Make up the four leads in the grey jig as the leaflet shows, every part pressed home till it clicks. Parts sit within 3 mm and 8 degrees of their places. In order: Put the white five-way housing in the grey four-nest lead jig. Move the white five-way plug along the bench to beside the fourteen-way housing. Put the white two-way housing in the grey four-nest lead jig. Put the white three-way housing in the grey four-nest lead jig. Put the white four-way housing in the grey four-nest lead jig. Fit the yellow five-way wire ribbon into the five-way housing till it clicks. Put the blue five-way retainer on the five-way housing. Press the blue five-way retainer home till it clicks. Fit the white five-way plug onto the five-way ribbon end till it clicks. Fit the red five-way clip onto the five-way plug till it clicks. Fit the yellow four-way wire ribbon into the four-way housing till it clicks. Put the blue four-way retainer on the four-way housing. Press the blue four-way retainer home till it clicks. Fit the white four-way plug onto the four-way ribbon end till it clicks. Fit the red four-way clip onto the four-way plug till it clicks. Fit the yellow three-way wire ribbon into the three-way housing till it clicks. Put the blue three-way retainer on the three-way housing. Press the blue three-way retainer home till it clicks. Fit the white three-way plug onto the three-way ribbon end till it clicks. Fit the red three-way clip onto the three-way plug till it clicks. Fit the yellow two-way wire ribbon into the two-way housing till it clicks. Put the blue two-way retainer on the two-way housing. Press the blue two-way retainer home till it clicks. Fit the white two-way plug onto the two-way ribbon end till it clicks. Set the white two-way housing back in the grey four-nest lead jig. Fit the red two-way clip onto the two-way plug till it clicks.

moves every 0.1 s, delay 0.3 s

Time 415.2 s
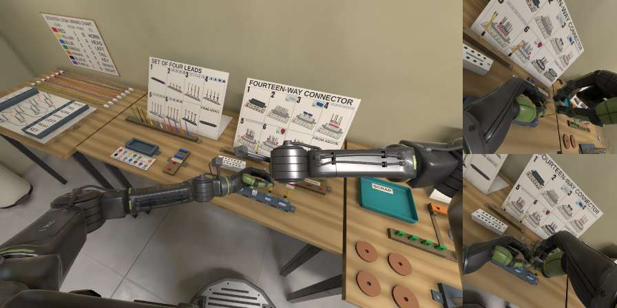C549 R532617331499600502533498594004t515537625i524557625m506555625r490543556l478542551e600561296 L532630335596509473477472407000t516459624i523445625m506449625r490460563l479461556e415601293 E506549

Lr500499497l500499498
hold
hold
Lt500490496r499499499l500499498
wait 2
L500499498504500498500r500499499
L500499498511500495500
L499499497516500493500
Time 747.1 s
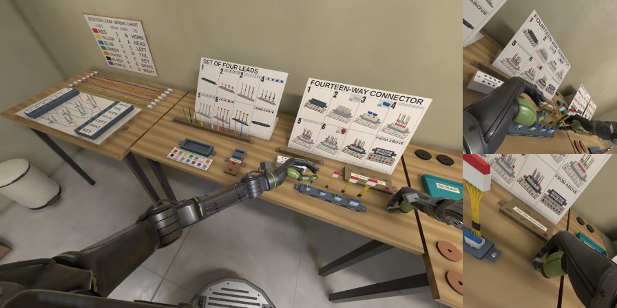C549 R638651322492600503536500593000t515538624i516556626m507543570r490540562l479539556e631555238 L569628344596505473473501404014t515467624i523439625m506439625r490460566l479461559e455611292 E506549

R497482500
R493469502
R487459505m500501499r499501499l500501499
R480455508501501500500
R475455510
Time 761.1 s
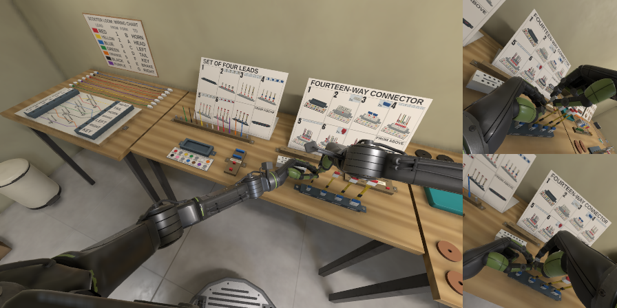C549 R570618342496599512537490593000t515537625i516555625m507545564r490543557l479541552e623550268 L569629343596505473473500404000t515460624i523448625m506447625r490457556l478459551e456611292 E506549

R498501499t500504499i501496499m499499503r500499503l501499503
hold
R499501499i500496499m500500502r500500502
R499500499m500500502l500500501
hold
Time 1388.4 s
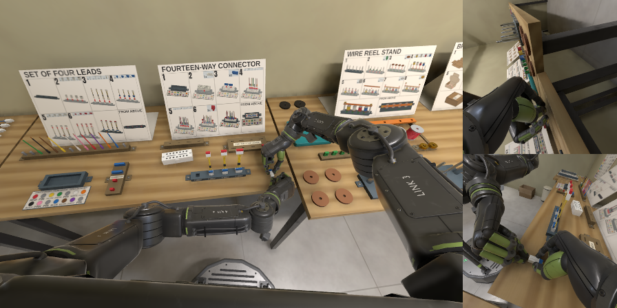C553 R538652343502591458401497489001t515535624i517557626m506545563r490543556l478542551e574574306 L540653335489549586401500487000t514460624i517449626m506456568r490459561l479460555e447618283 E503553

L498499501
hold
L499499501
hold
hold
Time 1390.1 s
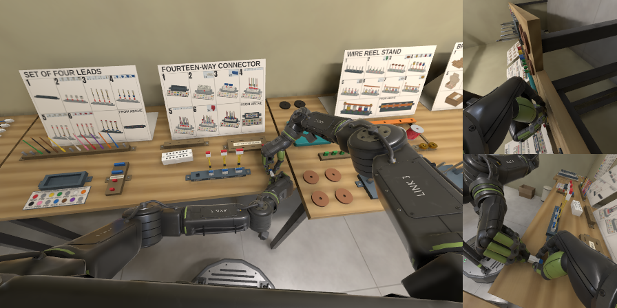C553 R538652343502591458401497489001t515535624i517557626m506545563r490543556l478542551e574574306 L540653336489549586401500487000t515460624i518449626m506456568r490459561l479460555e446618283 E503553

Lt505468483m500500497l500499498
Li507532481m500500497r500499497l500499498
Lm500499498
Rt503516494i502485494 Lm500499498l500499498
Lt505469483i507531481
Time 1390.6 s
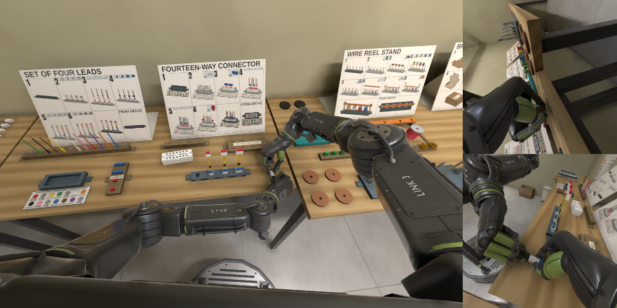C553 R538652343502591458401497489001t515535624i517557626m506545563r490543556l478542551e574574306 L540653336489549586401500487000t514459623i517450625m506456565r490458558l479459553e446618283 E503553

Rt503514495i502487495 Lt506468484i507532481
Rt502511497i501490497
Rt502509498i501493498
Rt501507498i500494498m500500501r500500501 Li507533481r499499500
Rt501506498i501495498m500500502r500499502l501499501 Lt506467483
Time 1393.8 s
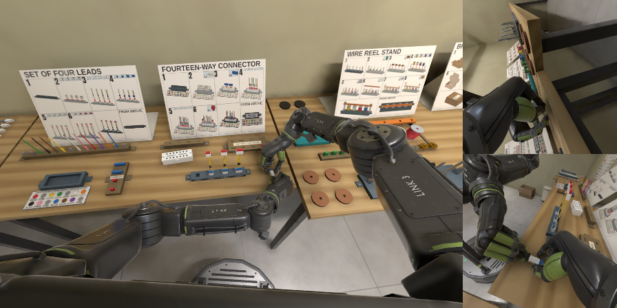C553 R537652343502591458401497489010t515529624i515564625m507544574r490540566l479539559e574575306 L540653336489549586401500487000t512458624i517450625m506455563r489457556l478458551e447618283 E503553

R499493499
R499488500
R499486503502500500500
R499487505505500500500
R500491509510499499500
R501496513515499499500
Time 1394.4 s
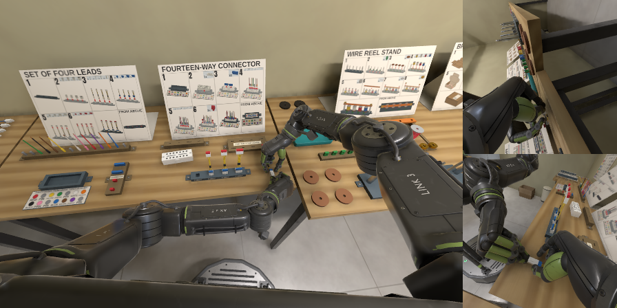C553 R537649344502591458401497489010t515529624i515564625m507544574r490540566l479539559e575573306 L540653336489549586401500487000t512458624i517450625m506455563r489457556l478458551e447618283 E503553

R502498515517499499500
R502499515518499499500
R501499515517499499500
R501500514515500500500
R500502512510500500500
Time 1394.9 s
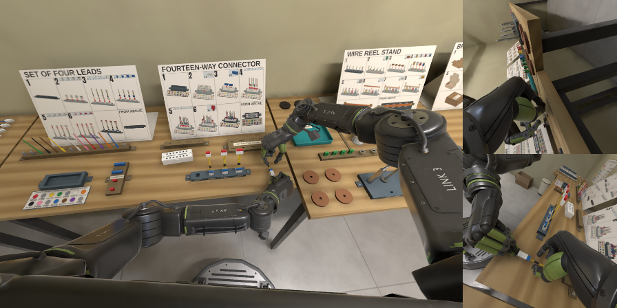C553 R538647351504598481401501487010t515529624i515564625m507544574r490540566l479539559e582565306 L540653336489549586401500487000t512458624i517450625m506455563r489457556l478458551e446618283 E503553

R501505509506500500500
R500507507
R500506506
R499503502
R499500500
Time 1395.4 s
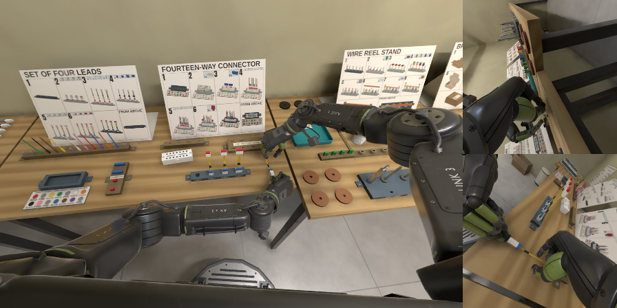C553 R539649359504600501401504487010t515529624i515564625m507544574r490540566l479539559e585563305 L540653336489549586401500487000t512458624i517451625m506455563r489457556l478458551e446618283 E503553

hold
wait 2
R499500499
R498502499
R498503499
hold
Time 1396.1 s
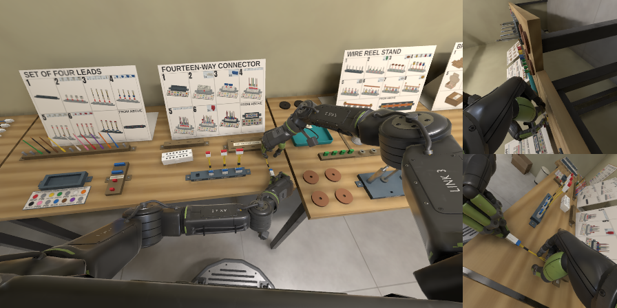C553 R539651361504600501401504487010t515529624i515564625m507544574r490540566l479539559e583566305 L540653336489549586401500487000t512458624i517451625m506455563r489457556l478458551e446618283 E503553

R499500499
hold
hold
hold
L498499501500500498500
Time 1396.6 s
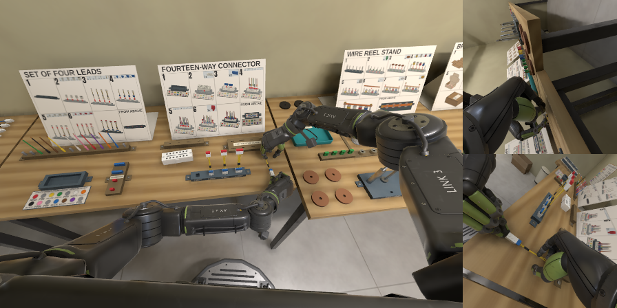C553 R539652361504600501401504487010t515529624i515564625m507544574r490540566l479539559e583567305 L540653336489549586401500487000t512458624i517451625m506455563r489457556l478458551e446618283 E503553

L498500501500500496500e496499502
L498500501499500496500
L498499501499500496500
L498499501500500496500
L498500501500500496500
L498500501499500496500
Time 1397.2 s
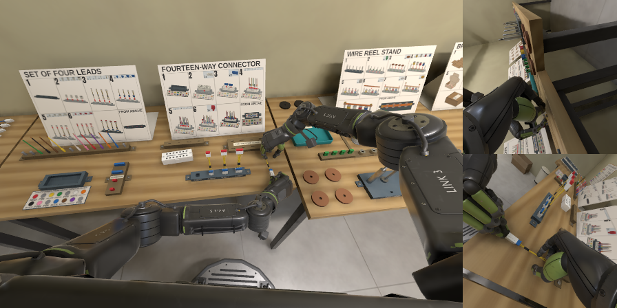C553 R539652361504600501401504487010t515529624i515564625m507544574r490540566l479539559e583567305 L540653336491550586401504487000t512458624i517451625m506455563r489457556l478458551e445618284 E503553

L498500501499500496500
L498500501500500497500
hold
L498499501
Lt509470484
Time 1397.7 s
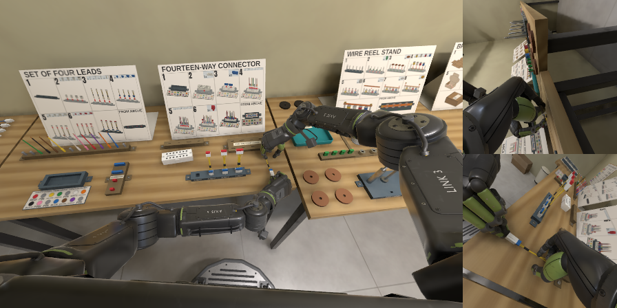C553 R539652361504600501401504487010t515529624i515564625m507544574r490540566l479539559e583567305 L540653336495552585401512488000t511457623i517451625m506455563r489457556l478458551e443619282 E503553

hold
hold
L498500502
L497501503
L497501505
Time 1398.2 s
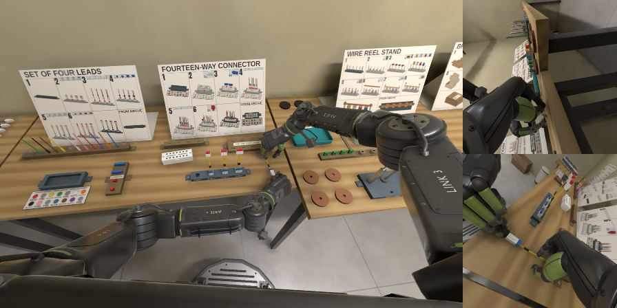C553 R539652361504600501401504487010t515529624i515564625m507544574r490540566l479539559e583567305 L539653336496552585402512487000t510456623i517451625m506455563r489457556l478458551e443619282 E503553

L497501506
hold
hold
hold
hold
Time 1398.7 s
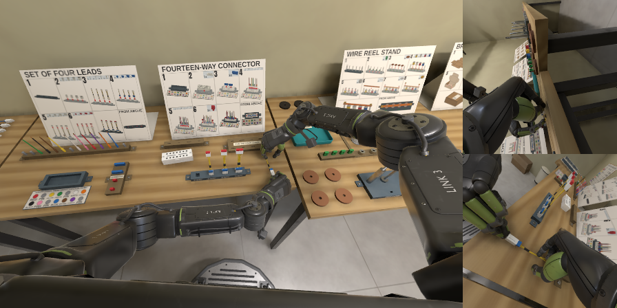C553 R539652361504600501401504488010t515529624i515564625m507544574r490540566l479539559e583567306 L539653337496552585402513488000t510455623i517451625m506455563r489457556l478458551e443619282 E503553

Lt509471485
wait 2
L497500503
hold
L497500502
L498499502
L498499502
hold
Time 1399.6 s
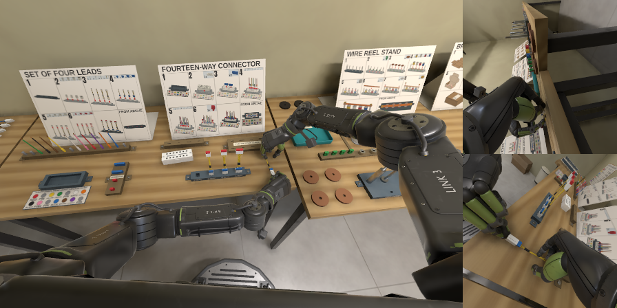C553 R539652361504600501401504487010t515529624i515564625m507544574r490540566l479539559e583567306 L539653337496552585402513488000t510455622i517451625m506455563r489457556l478458551e443619282 E503553

Lt507501502i499494503m500501502r500501502l501501502
Lt507497501i499498502m500501504r500501503l501501503
Lt507499501i499497501m500501504l501501503
Lt507509504i498489504m500501505r500501503l500501503
Lm500501507r500502504l500501504
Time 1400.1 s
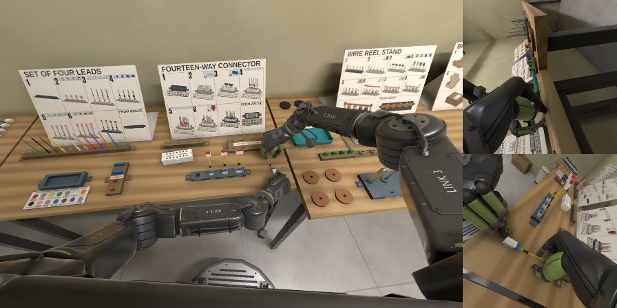C553 R539652360504600501401504487010t515529624i515564625m507544574r490540566l479539559e583567305 L539653337496552585402512487000t509447619i519464619m506455563r489457557l478458551e443619282 E503553

Lm500501507r500501505l500501504
Lt507509505i499490503r500501504l501501503
R499497499 Lt506509505i499490502m500500504l501501502
R499495499 Li499491502
R500493500 Li500492501r500500501l500500501
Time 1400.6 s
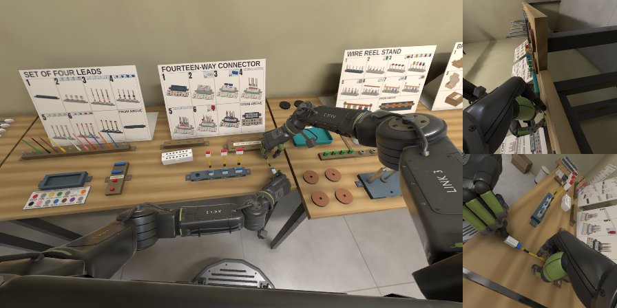C553 R539652361504600501401504487010t515529624i515564625m507544574r490540566l479539559e583567305 L539653337496552585402512488000t508449620i518459622m506456570r490460563l478460557e443619282 E503553

R499492500 Lt506507504
R499493499
Lt505503502i501496502m500501499r500500498l500500498
Li501496502m500501498r500500497
Li501496502m500501498l501499498
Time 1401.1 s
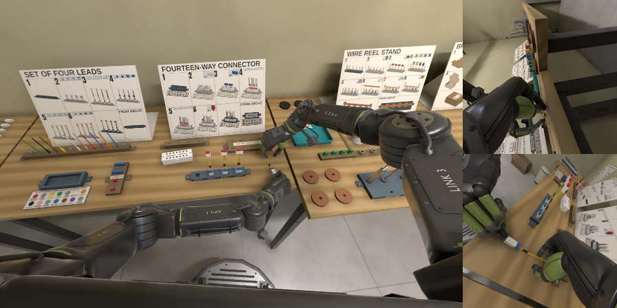C553 R539650361504600501401504488010t515529624i515564625m507544574r490540566l479539559e583565306 L539653337496552585402512488000t508450622i519457621m506456573r490460566l479461559e443619282 E503553

Lt504505501i501494502r500499499
Lt503505501i501495502m500502499
Lt503504501i501496502m500502499
Lt502504502m500501498r500500499l500500499
Lm500500497r500500498
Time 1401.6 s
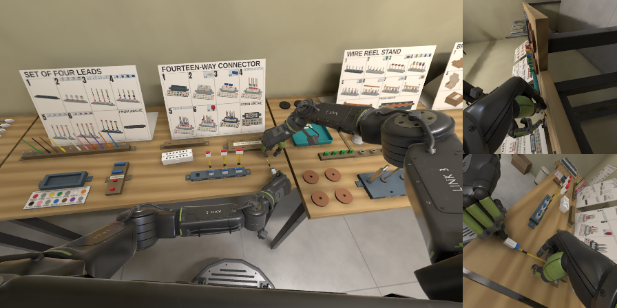C553 R539649361504600501401504488010t515529624i515564625m507544574r490540566l479539559e584565305 L539653337496552585402513488000t509449622i520456621m506455572r490460563l479460557e443619282 E503553

Ri501501500m499498499r500498499l500499499 Li501496502l500500499
Rm499499497r499500503l500500498 Ll500500499
Rl500500498
Ri501500500m499500497r499500503l500500498 Lt501505501i502496502
Ri501500500m500500497r499500503 Lm500501498
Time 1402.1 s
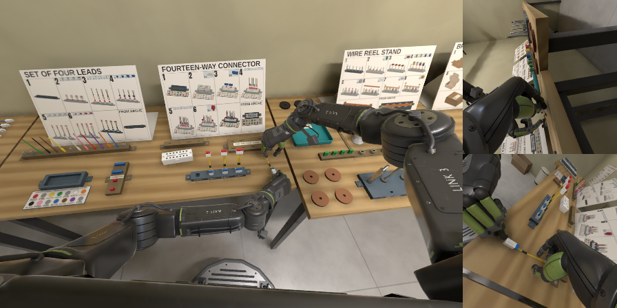C553 R539649361504600501401504487009t515529624i516564625m506543573r490539566l479539559e584565305 L539653337496552586402513488000t509449622i521456621m506455570r490459561l479460556e443619282 E503553

Ri501500500m500500497l500499498 Lt501498499i503502500
Ri501500500r500501503 Lt502489495i502511495m500501498r500499499l500500499
Ri501500500m500499498r500501503 L497503500t501490495i500510495m500500497r500499497l501499498
Ri501500500r500501503l501500498 Lt501497499i504502499l501499498
Ri501500500m500499498r500501503 Lt502507503i504492503m500500497r500499497l500499498
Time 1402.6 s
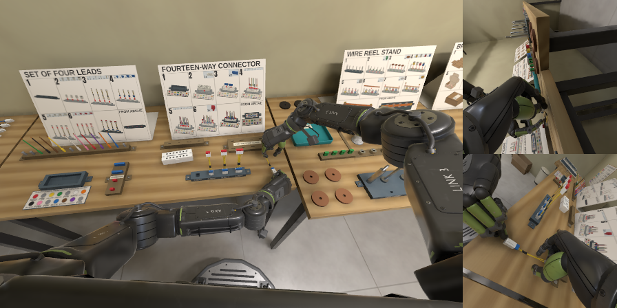C553 R539649361504600501401504487009t515529624i518565625m506543568r489540571l479538556e584565305 L540652337496551586402513488000t510449621i522457622m506456569r490459561l478460555e443619282 E503553

Ri501500500m500499498r500501503 Li504492503
Ri501500500m500499498r500501503 Lt500501501i502497501m500501499r500500501l500500501
Ri501500500m500499498r500501503 Lt501493497i503503499r500500501l501500501
Ri501500500r500501503 Lt501489495i502510495m500501499r500500499l501500500
Rm500499499r500501503 Lt501494497i502502499m500500497r500499498l500499498
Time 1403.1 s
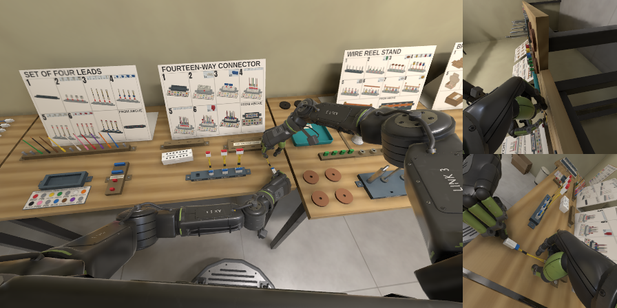C553 R539649361504600501401504487008t515529624i519565625m506541565r489541576l479538554e584565305 L539652337496551586402512488000t510449621i522458621m506455566r490458558l478459553e443619282 E503553

Rr500501503 Lt500504502i503495503r500499497
Rr500501503 Lt500508504i503491504r500499499
Rr500501503 Lt499504502i502494503m501502500r500501501l500501501
Rr500502503 Lt500496498i503500500r500501502
Rr500502503 Lt501488494i502509495r500500501
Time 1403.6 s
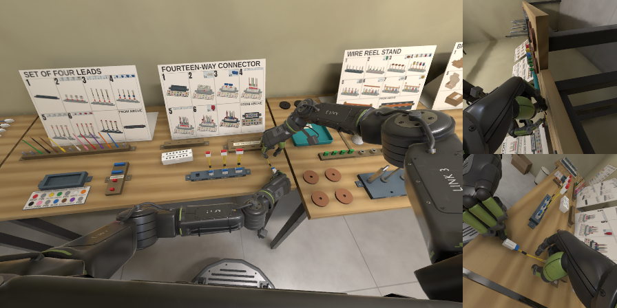C553 R539649361504600501401504487008t515529624i520565625m506540564r489543581l479538554e584565305 L539652337496551586402512488000t510447620i522460620m506454565r490457556l478458551e443619282 E503553

Rr500502503 Lt500493497i502502499m500500498r499499499l501500499
Rr500502503 Lt499503502i503495503r499499498l500499498
Rr500502503 Lt500508504i503491504l500499499
Rr499502503 Lt499503502i502494503m500502501r500501501l501500501
Rr499502503 Lt500494497i503501500l501501502
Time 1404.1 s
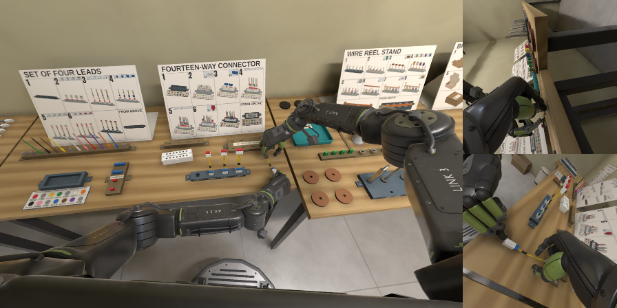C553 R539649361504600501401504487008t515529624i520565625m506540564r489545585l479538554e584565305 L539653337496552586402512488000t510446620i521461619m506454564r490457557l478459552e443619282 E503553

Rr500502503 Lt501486493i503510495m500501500r500500501l501501501
Lt500490495i500507496m500501498r500499499l500500499
Rr500501502 Lt499500500i504498501m500499498r500499498l500499498
Lt500508504i504490504m500500498r500499498
R499498499r500500502 Lm500502499r500501500l501500500
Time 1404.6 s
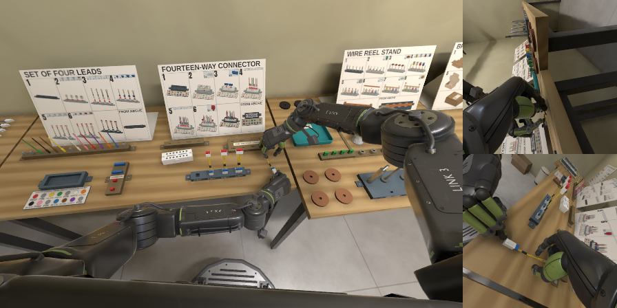C553 R539649361504600501401504487008t515529624i520565625m506540564r488548590l479538554e584565305 L539653337496552585402512488000t509446620i520462619m506454565r490458558l478459552e443619282 E503553

Lt499502501i503496501m500503502r500501502l501501502
Lt500492496i503502499m500503501
Rr500500502 Lt501486493i503511494m501501499r500499500l500500501
Lt500491495i499507496l500499499
Lt499501501i504496502m500500498r500499498l500499498
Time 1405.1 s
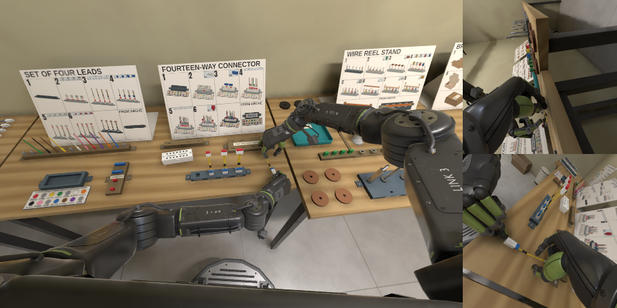C553 R539649361504600501401504488008t515529624i520565625m506540564r488549593l479538554e584565306 L539652337496551586402513488000t510450623i522457620m506454566r490458557l479459552e443619282 E503553

Rr500500502 Lt500509504i504490504r500499498
Lt500508504i505491504m500502500r500501500l500501501
Lt499501500i504497501m500503502r500501503l501501502
Rr500501502 Lt499491496i503503499m500502501r500501502
Lt500485492i502512494m500501499
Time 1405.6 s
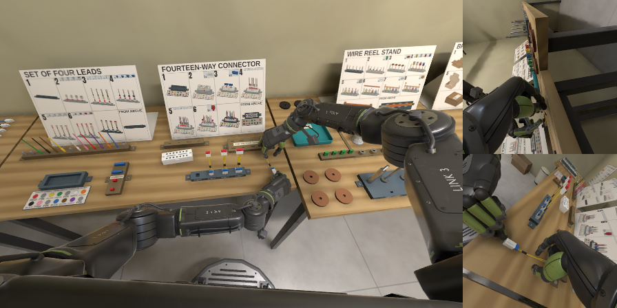C553 R539649361504600501401504487008t515529624i520565625m506540564r488549596l479538554e584564305 L539653337496552586402512488000t510449622i522458619m506453565r490457556l478458551e443619282 E503553

Lt499492496i502503499m500500498r500499498l500499499
Rr500500502 Lt499501501i504497502m500500498l500499498
Lt499509504i504490504r500499498
Lt498504502i503494503m501502500r500500501l500501501
Rr500501502 Lt498496498i503500501m501503500
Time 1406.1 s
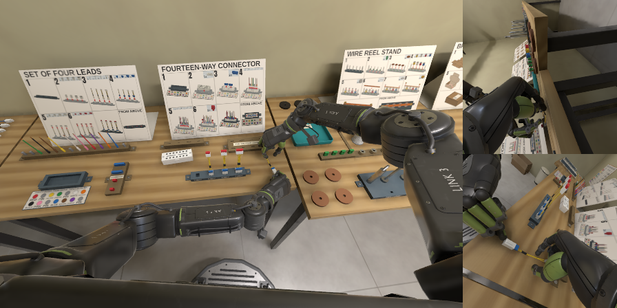C553 R539649361504600501401504487008t515529624i520565625m506540564r488550598l479538554e584565305 L539653337496552586402512488000t509445620i521460618m506453564r490457557l478459552e443619282 E503553

Lt499490495i500508497r500500501l500500501
Lt499489494i499507496m500501499r499500499l500499499
Rr500500502 Lt499496498i504500500
Lt500501501i506496502m500499498r500499498l500499498
Rr500500501 Lt500507504i505491504m500501499
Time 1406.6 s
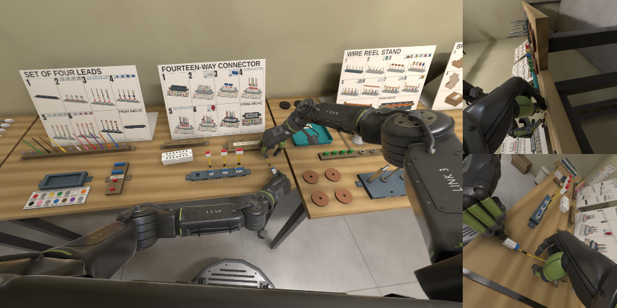C553 R539649361504600501401504487008t515529624i520565625m506540564r488551601l479538554e584565306 L539653337496552585402512488000t508447621i519460619m506453565r490457557l478459552e443619282 E503553

Rr500501502 Lt499502501i503496502m500502500r500501501l501501501
Lt498494497i503501500m500503501r500501502l501501502
Rt500499500i499501500m500501504r500496495l500500503 Lt499490495i501508496m500502499r500500501l501501501
R499497494498498500500t501501500i495503500m501503510r502489462l500501505 Lt499492496i502502499m500501499r500499499
R500493486496496500500t501505499i496499499m501503508r502490463e502491500 Lt498502501i503496502m500500499r500499498l500499499
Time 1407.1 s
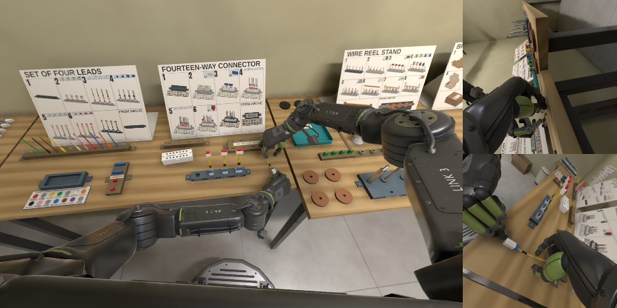C553 R539649361504600501401504487008t515529624i520565625m506540564r488551604l479538554e584565305 L539652337496551586402512488000t510448622i522458619m506453565r490457557l478458551e443619282 E503553

R500491481495496500500t500499500i496502500m500503506e505490500 Lt499508503i504492504m500501499
R500492479494495500500t500502500i499498500m500501502 Lt498501500i503496502m500502500r500501501l500500501
R501496479493495500500t500497501i499502501l500500501 Lt499494497i503501500r500501501l501501501
R501498480493495500500t500503500i500498500r500500499l499500500 Lt499491496i500507497m501502499
R500502481493495500500t500497500i500499500l500500501 Lt499498499i502499501m501501499r500499499l500500499
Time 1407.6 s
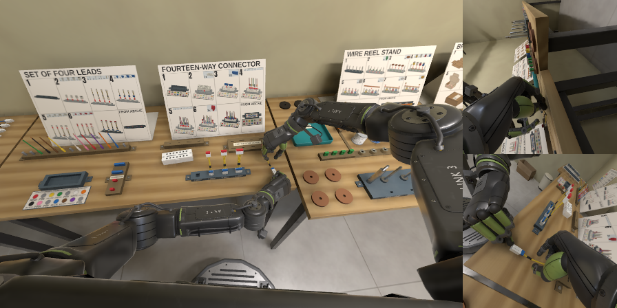C553 R539646353504600494402503481009t515531624i515566625m506544574r490540567l479539559e586561305 L539653337496552586402512488000t510448622i522459619m506453564r490457556l478458551e443619282 E503553

R500505484495496500500t500498500 Lt498503502i503495503r499499498l500499499
R499507490497498500500 Lt499508503i504491503r500500499
R500509495 Lt498502501i502496502m500502501r500501502l501501502
R499507498 Lt499493496i503502499
R499502499 Lt499490494i500508496m500502500r500500501l500500501
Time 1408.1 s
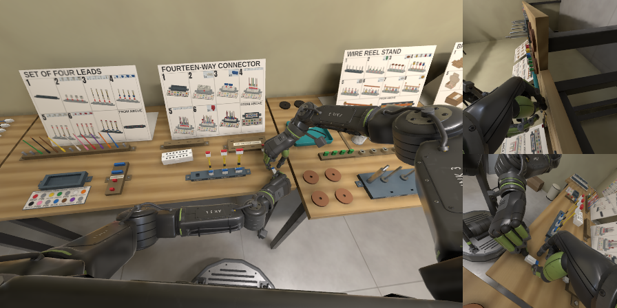C553 R540648345505599485404500473010t515529624i515565625m507543574r490540566l479539560e587562304 L539653337496552586402512488000t510448622i522459619m506453564r490457556l478458551e443619282 E503553

Lt499490494m500501499r500499499l500499499
Lt498501501i503497502m500500498r500499498l500499498
Lt500509504i504490504r500499498
Lm500501500r500501500l500500501
Lt499505502m500502502r500501502l501501502
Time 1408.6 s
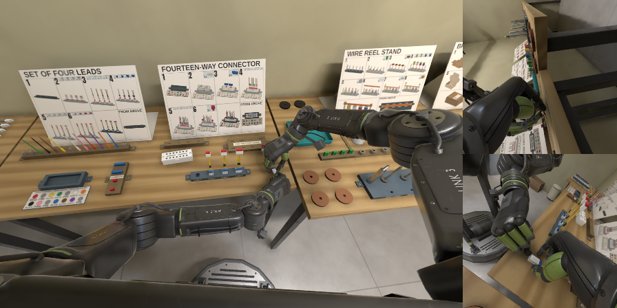C553 R540650344505599484404500473010t515529624i515565625m507543574r490540566l479539560e586564304 L539653337496552585402512488000t508446620i519461618m506454564r490457557l478458552e443619282 E503553

Lm500502503r500501503l501501503
hold
R501499499 Lt500499500m501502502r500501502
R504500499500499500500
R504501499500498500500 Lm500502502l500500501
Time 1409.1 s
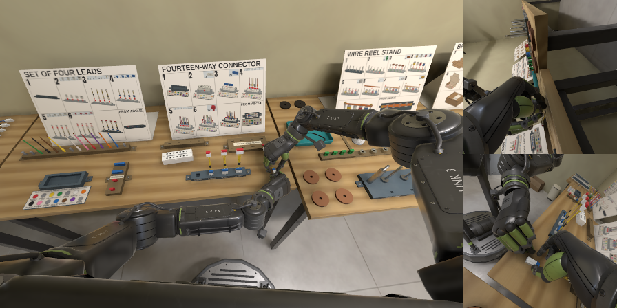C553 R540650344505599484404500473010t515529624i515565625m507543574r490540566l479539560e587563304 L539653338495552586402512487000t508455624i521457619m506454566r490458559l479459553e443619282 E503553

R501501499500497500500
R499501499500497500500 Li501495503
hold
hold
Rt500502500i500499500 Li501495503
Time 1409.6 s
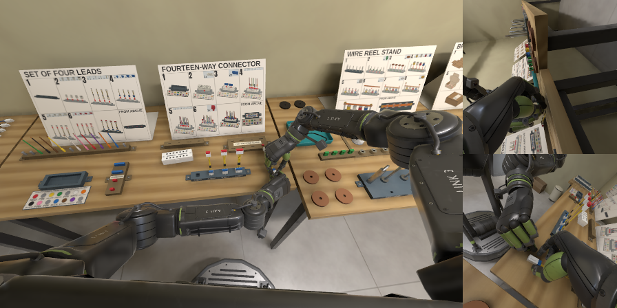C553 R541651344505599484405500470010t515529624i515565625m507543574r490540566l479539560e586564304 L539653338495552586402512487000t508456625i522457619m506455566r490459560l478459555e443619282 E503553

Rt500505500i500496500
hold
Rt500504500i500496500
Rt500504500i500496500
Rt500504500i500496500 Lt501498500
Rt500504500i501496500
Rt500501499i500498499 Lt501497499
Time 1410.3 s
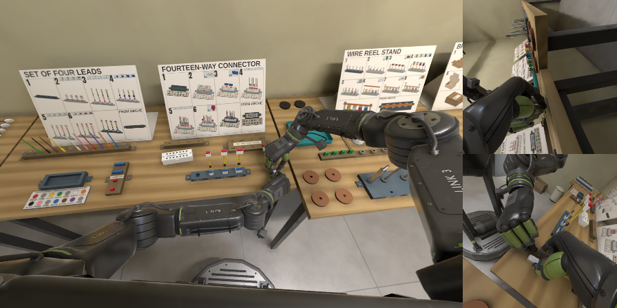C553 R541651344505599484405500470004t515534624i516562625m507543574r490540566l479539560e586565304 L539653338495552586402512487000t508456625i521457619m506455566r490459560l478459555e443619282 E503553

Rt500505498i501495498m500500499r500500499l500500499
Rt500506498i501494498m500500497r500500497l500500497
hold
Rm500500497r500500497l501500497
Rt500505499m500500497r500500497
